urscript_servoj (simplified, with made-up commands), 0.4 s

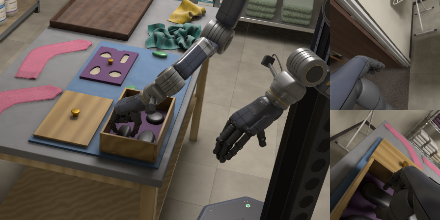R joints -5 24 -37 62 -26 -72 81, 536 -86 46, 5 -3 -100, 82 -57 6, 24, tips 15 20 124, 15 73 125, 6 45 64, -10 42 57, -22 42 52. L joints 96 40 -76 123 43 -86 6, 397 334 284, 0 0 -100, -100 0 0, 96, tips 15 12 123, 21 -106 124, 4 -106 125, -13 -107 122, -28 -104 102. Torso joints 731. Base. Camera 961 1121 1025, -34 -75 -57, -93 36 8
right: servoj([-0.0849, 0.4136, -0.6421, 1.0880, -0.4584, -1.2577, 1.4203])
right: rq_move(190)
right: set_thumb([0.015, 0.020, 0.124])
right: set_index([0.015, 0.073, 0.125])
right: set_middle([0.006, 0.045, 0.064])
right: set_ring([-0.010, 0.042, 0.057])
right: set_little([-0.022, 0.042, 0.052])
left: servoj([1.6738, 0.6933, -1.3332, 2.1462, 0.7547, -1.5059, 0.1123])
left: rq_move(0)
left: set_thumb([0.015, 0.012, 0.123])
left: set_index([0.021, -0.106, 0.124])
left: set_middle([0.004, -0.106, 0.125])
left: set_ring([-0.013, -0.107, 0.122])
left: set_little([-0.028, -0.104, 0.102])
set_torso([0.731])
set_base([0.000, 0.000, 0.0000])

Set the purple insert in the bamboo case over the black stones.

right: servoj([-0.1108, 0.3916, -0.6874, 1.0607, -0.6234, -1.2526, 1.5506])
right: set_thumb([0.015, 0.019, 0.124])
right: set_index([0.016, 0.074, 0.125])
right: set_middle([0.006, 0.044, 0.071])
right: set_ring([-0.010, 0.041, 0.060])
right: set_little([-0.021, 0.040, 0.056])
left: servoj([1.6723, 0.6938, -1.3328, 2.1458, 0.7543, -1.5059, 0.1132])
set_base([0.000, 0.000, 0.0001])
